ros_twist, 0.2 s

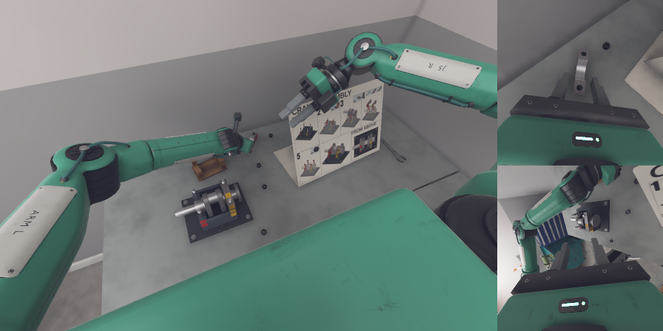R 467 -285 320, 2 75 -66, 0 -66 -75, 44. L 669 -245 37, 45 -55 -71, -77 -63 0, 44. Base. Head -22 54. Camera 123 -31 682, 54 -22 -81, -37 -93 0

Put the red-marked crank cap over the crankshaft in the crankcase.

right_twist: {linear: {x: 0.000, y: 0.000, z: 0.000}, angular: {x: 0.00, y: 0.00, z: 0.00}}
right_gripper: {position: 0.044}
left_twist: {linear: {x: -0.001, y: 0.000, z: -0.034}, angular: {x: 0.00, y: 0.00, z: 0.00}}
left_gripper: {position: 0.044}
cmd_vel: {linear: {x: 0.000, y: 0.000}, angular: {z: 0.00}}
head: {pan: 0.00, tilt: 0.00}
